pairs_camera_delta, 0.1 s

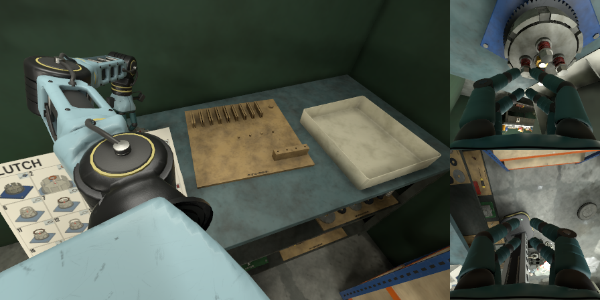R 462 314 206, 0 66 75, 25 73 -64, 15, tips 19 -16 131, 19 15 131, -19 16 131, -19 -16 131. L -365 -68 744, -23 86 45, 84 41 -35, 14, tips 19 15 130, 19 -15 131, -19 -8 128, -19 8 128. Base. Head 58 49. Camera 636, 0 -66 -75

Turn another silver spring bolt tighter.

R: position x=+0 y=+0 z=+0 thumb thumb_x=+0 thumb_y=+0 thumb_z=+0 index index_x=+0 index_y=+0 index_z=+0 ring ring_x=+0 ring_y=+0 ring_z=+0 | L: position x=+1 y=-3 z=-6 rotation rx=+0.0 ry=-0.3 rz=-0.7 grip=+3 thumb thumb_x=-1 thumb_y=+1 thumb_z=+0 index index_x=+0 index_y=-1 index_z=+0 middle middle_x=+0 middle_y=-2 middle_z=+0 ring ring_x=+0 ring_y=+2 ring_z=+0 | base forward=+0 left=+0 turn_left=+0.0 | head pan=-0.1 tilt=+0.0
